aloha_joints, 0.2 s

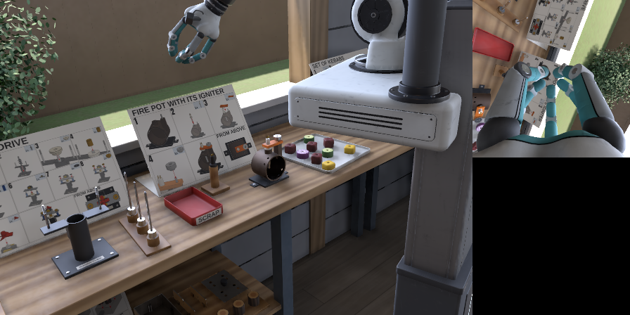R joints 6 8 128 74 23 -34, 606 38 461, 60 31 -74, 69 -66 28, 23, tips 0 -21 146, 18 -6 146, 11 15 146, -11 15 146, -18 -6 146. Torso joints 921. Base. Camera -249 884 665, 58 -71 -40, -79 -61 -7
[0.104, 0.140, 2.234, 1.294, 0.398, -0.585, 0.15, 0.000, -0.021, 0.146, 0.018, -0.006, 0.146, 0.011, 0.015, 0.146, -0.011, 0.015, 0.146, -0.018, -0.006, 0.146, 0.921, 0.000, 0.000, 0.000]

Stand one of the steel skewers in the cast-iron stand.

[-0.019, 0.118, 2.214, 1.202, 0.386, -0.496, 0.14, 0.000, -0.020, 0.146, 0.019, -0.006, 0.146, 0.012, 0.016, 0.146, -0.011, 0.016, 0.146, -0.019, -0.006, 0.146, 0.921, 0.000, 0.000, 0.000]
